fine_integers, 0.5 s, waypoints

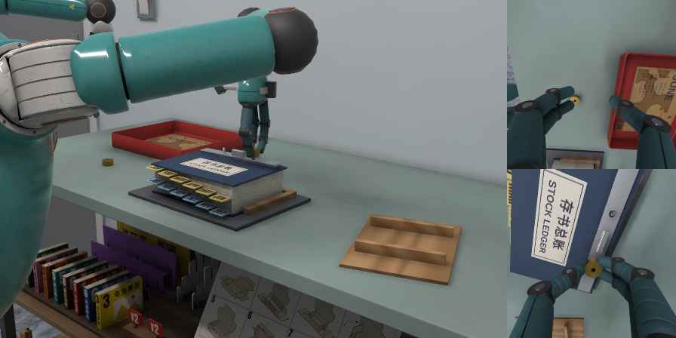R 534 -179 103, 0 -1 -100, 92 40 0, 18, tips 0 -17 145, 12 17 146, -12 18 146. L 515 287 122, -1 1 -100, 100 2 -1, 50, tips 0 34 145, 12 -33 147, -12 -33 146. Base. Camera -376 -979 406, 72 63 -28, 66 -75 1
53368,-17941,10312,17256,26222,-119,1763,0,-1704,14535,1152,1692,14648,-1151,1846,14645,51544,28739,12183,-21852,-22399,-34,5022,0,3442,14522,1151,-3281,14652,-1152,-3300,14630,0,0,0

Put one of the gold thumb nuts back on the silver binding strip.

53392,-17816,9627,19899,24277,-93,298,0,-718,14104,1151,773,14377,-1152,986,14372,51548,28741,12175,-21853,-22400,-35,5064,0,3452,14518,1152,-3334,14656,-1151,-3335,14634,0,9,-4
